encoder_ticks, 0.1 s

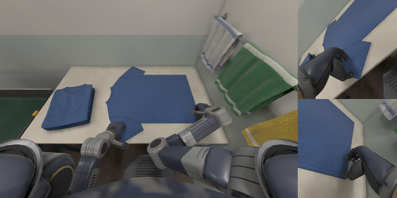R joints -56 36 107 115 -7 -76 -53, 408 -322 850, 0 -3 -100, 98 -17 0, 45, tips 15 17 124, 21 77 125, 4 77 126, -12 78 122, -28 80 109. L joints -3 -40 -3 135 2 -59 -5, 281 164 849, 1 0 -100, -99 17 -1, 44, tips 15 -17 124, 21 -77 125, 4 -77 125, -12 -78 122, -27 -80 109. Torso joints 603. Base. Head 0 54. Camera 104 0 1454, 58 0 -81, 0 -100 0
1408,2455,3261,3356,1972,1180,1446,45,15,17,124,21,77,125,4,77,126,-12,78,122,-28,80,109,2011,1598,2019,3589,2065,1380,1985,44,15,-17,124,21,-77,125,4,-77,125,-12,-78,122,-27,-80,109,603,0,0,2048,2048,2667

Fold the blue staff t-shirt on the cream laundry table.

1405,2453,3268,3354,1977,1184,1444,45,15,17,124,21,76,125,4,77,125,-12,77,122,-28,79,109,2011,1597,2020,3584,2066,1386,1985,45,15,-17,124,21,-76,125,4,-76,125,-12,-77,122,-27,-79,109,603,0,0,2048,2048,2667
